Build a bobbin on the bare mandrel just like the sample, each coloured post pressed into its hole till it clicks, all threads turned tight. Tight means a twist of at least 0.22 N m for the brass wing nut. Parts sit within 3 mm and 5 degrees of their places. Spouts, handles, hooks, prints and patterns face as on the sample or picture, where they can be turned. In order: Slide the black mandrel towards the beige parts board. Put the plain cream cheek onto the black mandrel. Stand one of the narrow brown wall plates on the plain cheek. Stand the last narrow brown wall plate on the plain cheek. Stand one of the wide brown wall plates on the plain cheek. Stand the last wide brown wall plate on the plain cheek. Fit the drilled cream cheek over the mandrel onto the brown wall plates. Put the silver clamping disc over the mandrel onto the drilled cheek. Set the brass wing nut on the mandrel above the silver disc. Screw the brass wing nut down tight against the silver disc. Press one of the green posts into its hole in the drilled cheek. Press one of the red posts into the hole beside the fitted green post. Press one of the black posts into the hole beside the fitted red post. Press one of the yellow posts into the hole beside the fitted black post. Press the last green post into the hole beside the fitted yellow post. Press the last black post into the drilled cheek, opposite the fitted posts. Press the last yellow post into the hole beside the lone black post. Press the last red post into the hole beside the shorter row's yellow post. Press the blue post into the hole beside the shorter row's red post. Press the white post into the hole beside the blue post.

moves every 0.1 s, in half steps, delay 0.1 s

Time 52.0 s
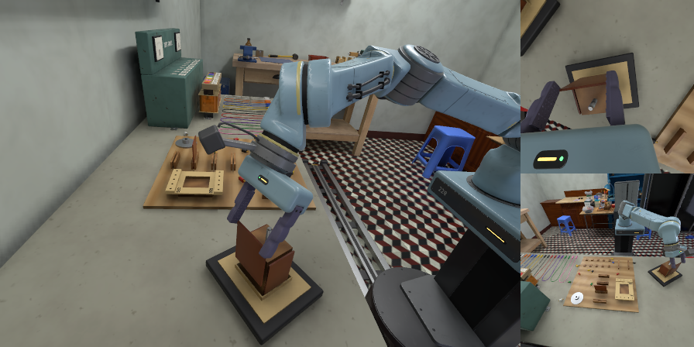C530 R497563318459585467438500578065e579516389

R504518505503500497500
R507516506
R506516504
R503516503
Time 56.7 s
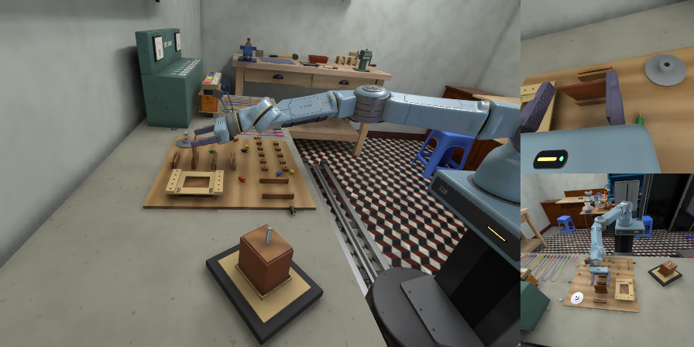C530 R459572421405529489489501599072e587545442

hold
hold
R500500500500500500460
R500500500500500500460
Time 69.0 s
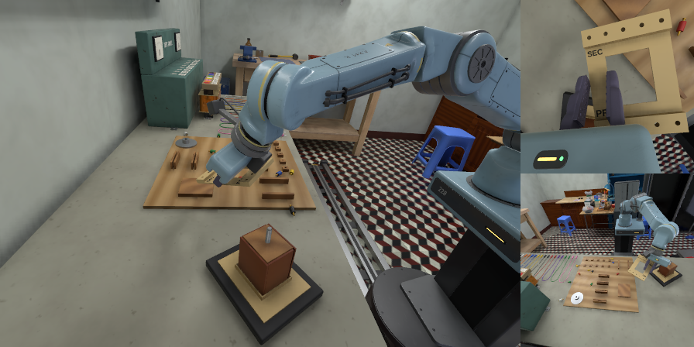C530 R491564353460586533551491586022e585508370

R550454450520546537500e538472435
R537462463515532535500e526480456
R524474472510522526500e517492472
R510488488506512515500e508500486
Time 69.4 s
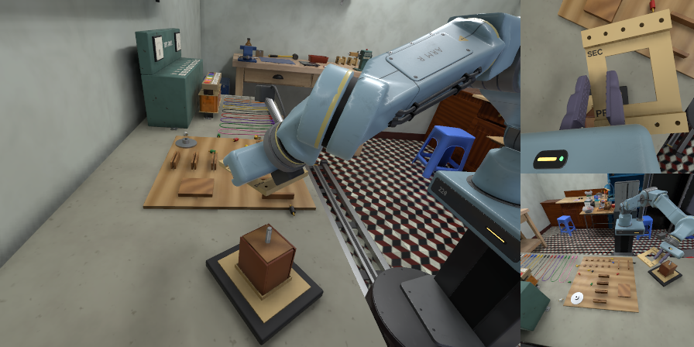C530 R501554342455570555576498565022e593502355

hold
R502500499
hold
hold
B500506500
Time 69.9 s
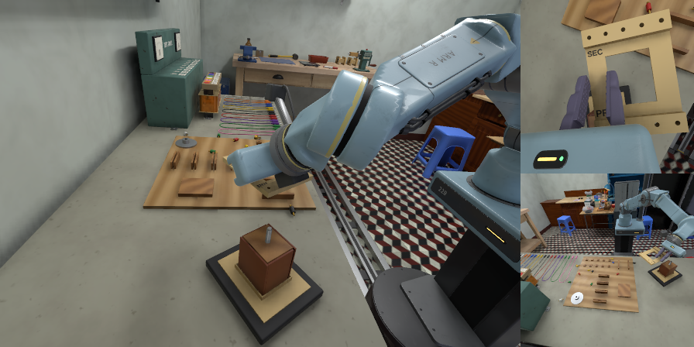C530 R502553342454567558578500562022e594501353

B500520500
B500536500
B500545500
B500547500
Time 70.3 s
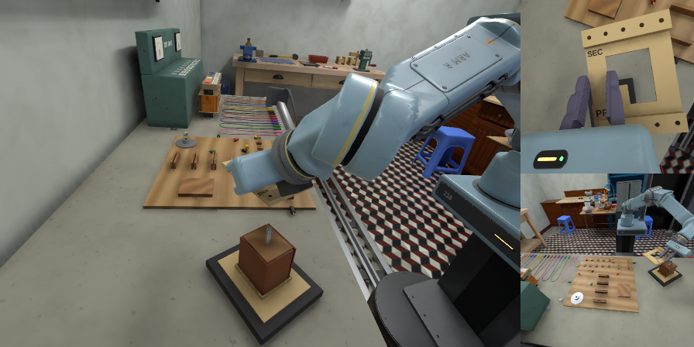C530 R503553334454567558578500562022e594501345

B500540500
B500528500
B500511500
hold
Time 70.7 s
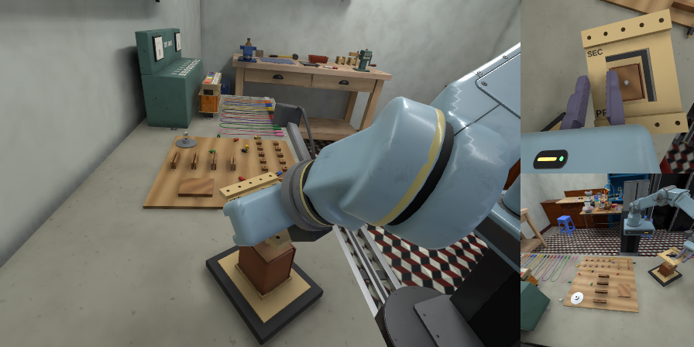C530 R504553315454567558578500563022e596501328

hold
R500510500 B500501500
R502522499
R500524500
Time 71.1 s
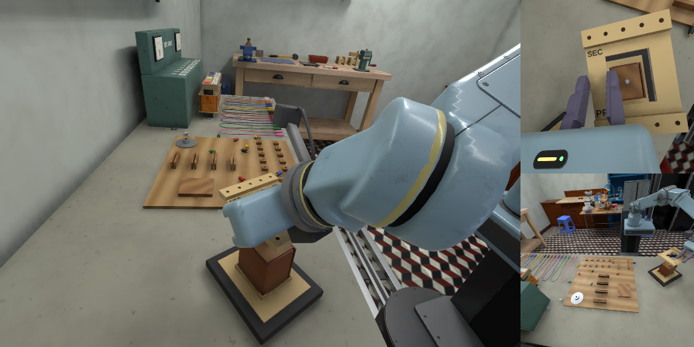C530 R504554316454567558578500562022e596502327

R499518503
R499510503
hold
hold
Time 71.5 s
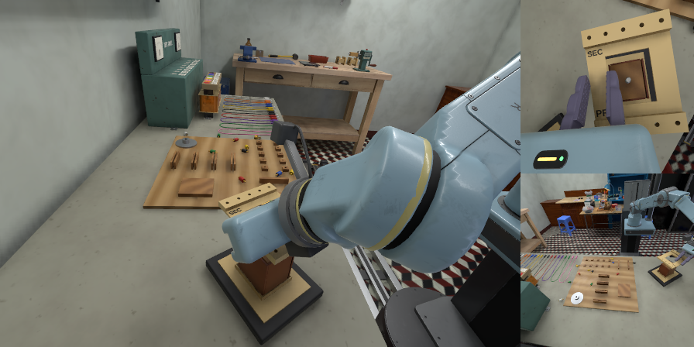C530 R504558316454567558578500562022e595503327

R502512506492500501500
R502528510484500504500
R500532513482500504500
R501530508486500503500
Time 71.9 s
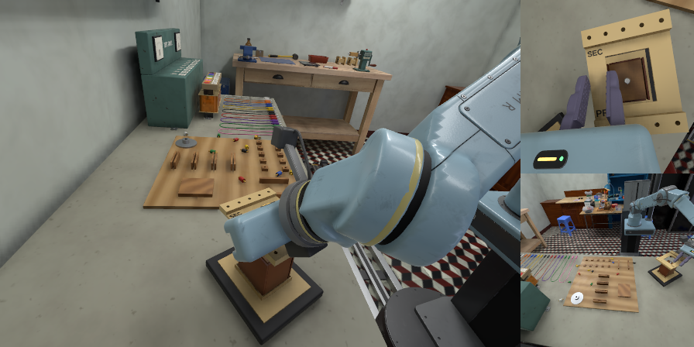C530 R504561317453569554578505562022e595501329

R501524502492500501500
R500516496
R498508490
R498502490
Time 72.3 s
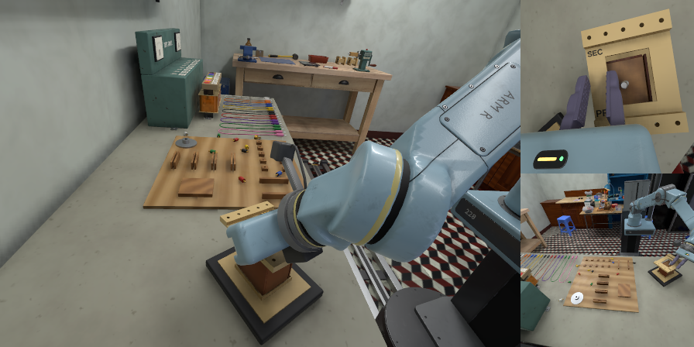C530 R504567318452572549578510562022e595500331

R499502492502500499500
R500502496504500499500
R499502498506500500500
R500502500506500500500
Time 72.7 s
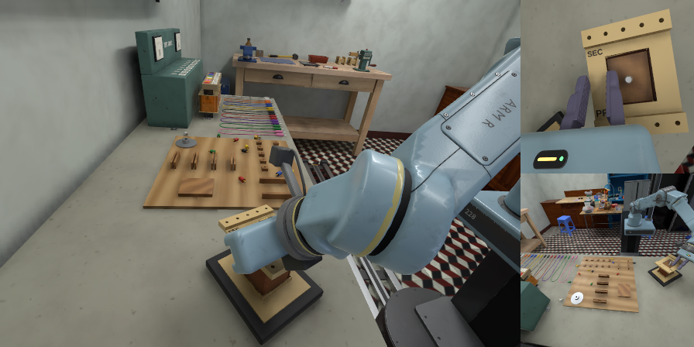C530 R504567316452572550578508562022e594502329

R500504500506500500500
R500502500506500498500
R500502500506500498500
R500502500
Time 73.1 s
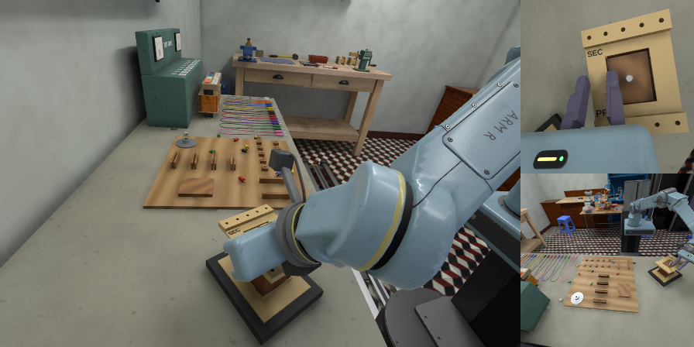C530 R504568316453570554578505562022e594504328

R500504500504500500500
R500504500506500500500
R501504497506500498500
R499502498504500499500
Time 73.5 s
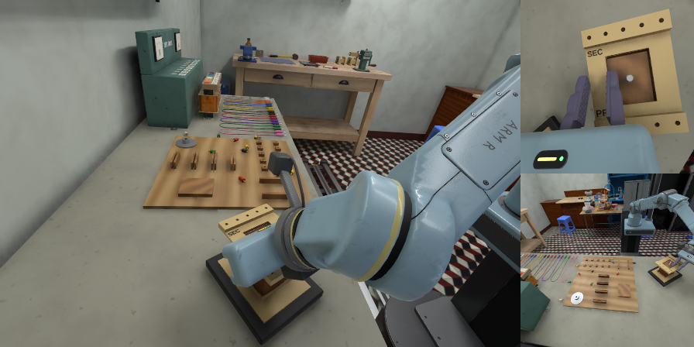C530 R504569316453568556578502562022e594506327

hold
R500500500502500499500
hold
hold
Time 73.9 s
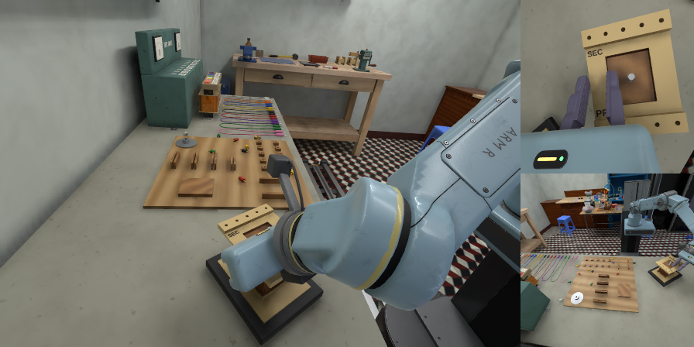C530 R504569316453567558578500562022e594508326

hold
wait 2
R501500502500500500510
hold
R500500500
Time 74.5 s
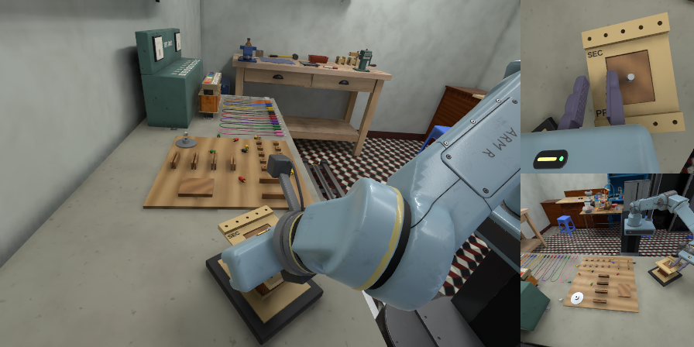C530 R504569316454567558578500562029e594508326

hold
hold
R503500501
R503500503
hold
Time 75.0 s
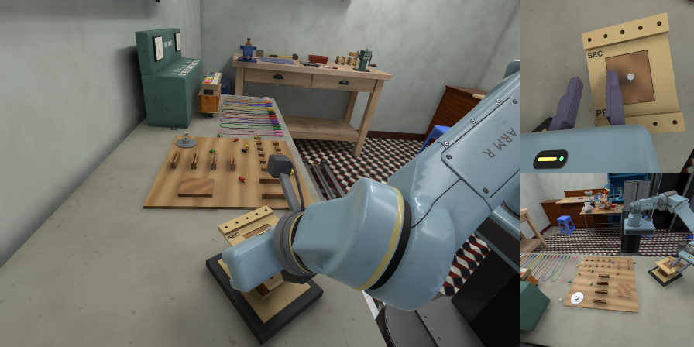C530 R504569316454567558578500562032e594507326

hold
R500500500
hold
R500496500
R500478500
R499458503501500502500
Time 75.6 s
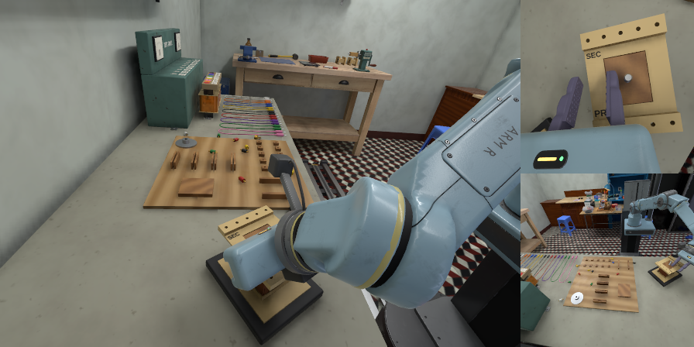C530 R504569316454567558578500562032e594507326

R488456515501496502500
R473470529503490503500
R450488550507482506500
R432500570508474510504
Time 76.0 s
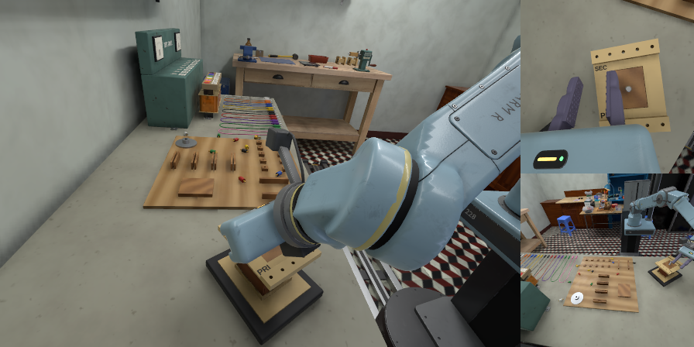C530 R502561319451566557576501565032e594503329

R420508583509468512500
R411508588509466512500
R409508589509464512500
R411508588507464514500
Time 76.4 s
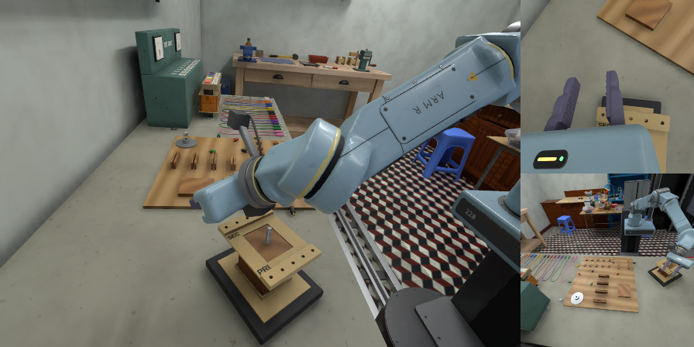C530 R485561336434558548560501580036e589504340

R409510589506464515500
R411510588506464515500
R417510582503466514500
R425508573503470514500
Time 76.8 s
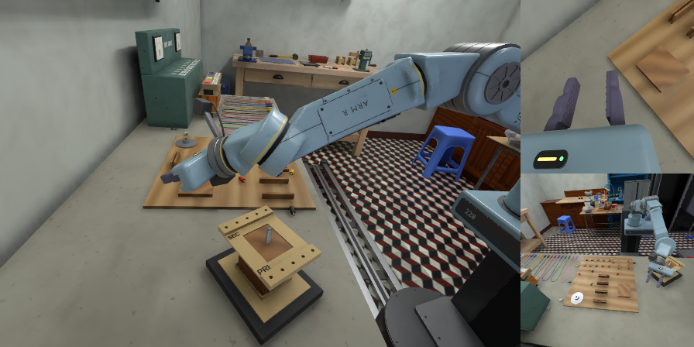C530 R465563356418548531537502593036e583512355

R443506553502476512500
R460504536501484508500
R480500520501492504500
hold
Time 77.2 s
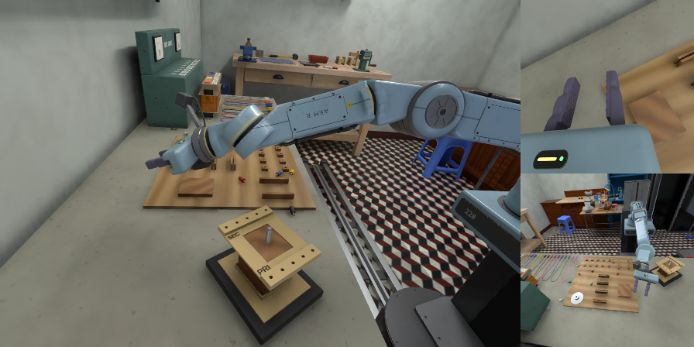C530 R453564368410541517519503598036e578529367

R500498500
hold
hold
B500495500
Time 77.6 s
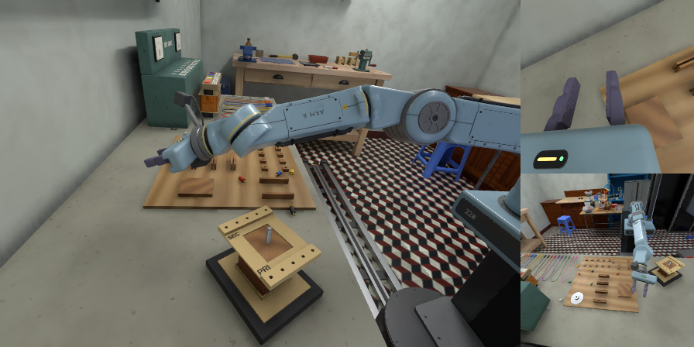C530 R452564369410540516518502598036e578531368

B500485500
B500473500
B500463500
B500455500
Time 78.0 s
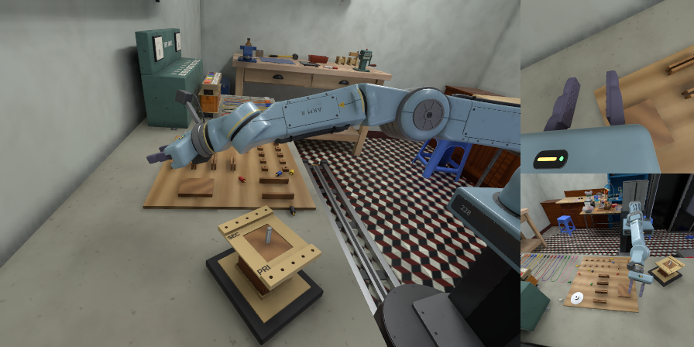C530 R451564375410540516518502598036e578531374

B500449500
B500442500
B500438500
B500437500
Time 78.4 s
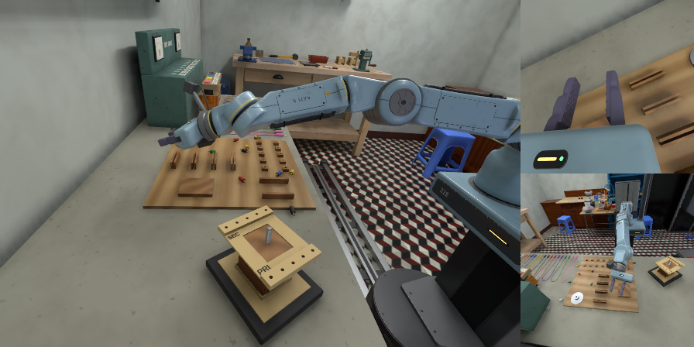C530 R450564397410540516518502598036e576531397

B500438500
B500439500
B500442500
B500449500
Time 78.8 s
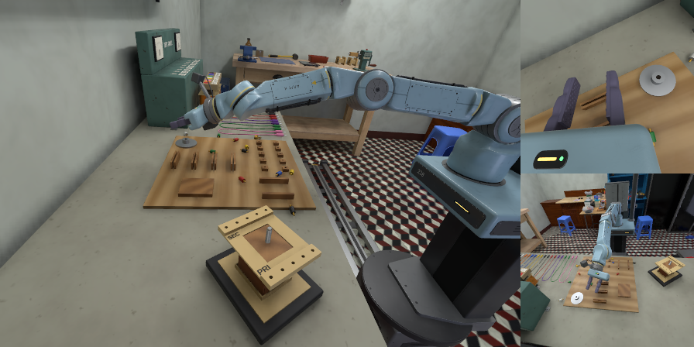C530 R447564425410540516518502598036e574531424

B500456500
B500465500
B500475500
B500485500
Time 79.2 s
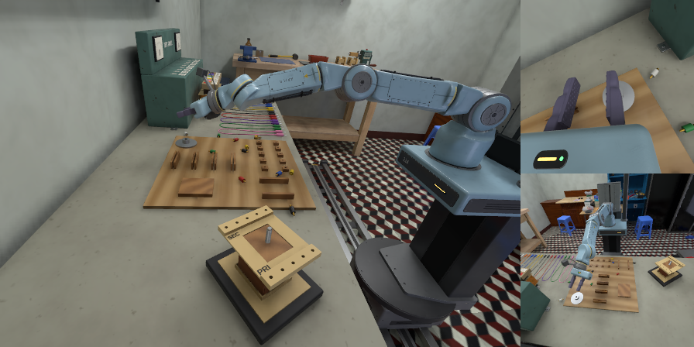C530 R446564445410540516518503598036e572531444

hold
hold
hold
hold
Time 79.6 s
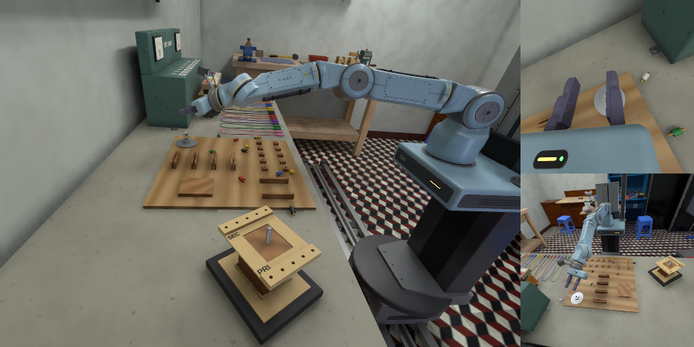C530 R446564448410540516518502598036e572531448

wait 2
R500502500
R500512500e500512500
R500530500e500530500
R500546500e500544500
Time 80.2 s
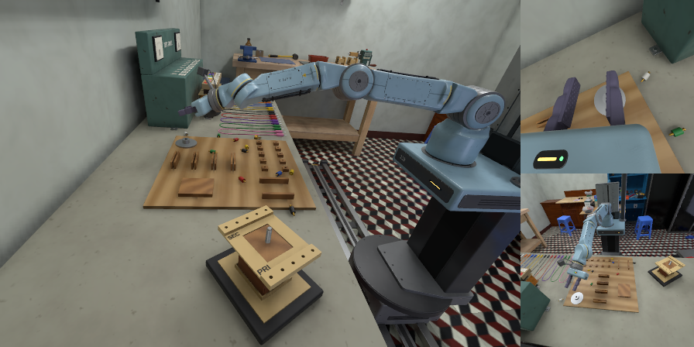C530 R446565449410540516518502598036e572532448

R500548500e500546500
R500548500e500546500
R500544500e500542500
R500532500e500536500
